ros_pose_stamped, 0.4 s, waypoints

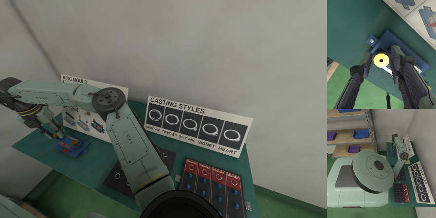R 365 632 878, 0 0 -100, 62 -78 0, 34. Base. Head 20 42. Camera 235 29 1334, 70 25 -67, 34 -94 0
pose: {position: {x: 0.3655, y: 0.6317, z: 0.8780}, orientation: {x: 0.944, y: 0.330, z: 0.000, w: 0.000}}
gripper: {position: 0.0338}
base: {forward: 0.0000, left: 0.0000, turn_left: 0.000}
head: {pan: 0.349, tilt: 0.731}

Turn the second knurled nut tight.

pose: {position: {x: 0.3646, y: 0.6314, z: 0.8783}, orientation: {x: 0.722, y: 0.692, z: 0.000, w: 0.000}}
base: {forward: -0.0001, left: 0.0001, turn_left: 0.000}
head: {pan: 0.346, tilt: 0.730}
